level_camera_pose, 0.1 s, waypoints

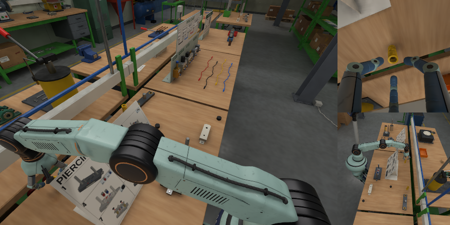R -431 592 296, -17 98 5, -94 -15 -29, 52, tips 0 -34 147, 30 17 147, -29 17 147. Base. Camera 704, 2 66 75, 100 -4 0
R392648324483598505406485471052t500500500i500500500m500500500 B500500500

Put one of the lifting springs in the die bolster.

R392649324483598505406485470051t500501500i499500500
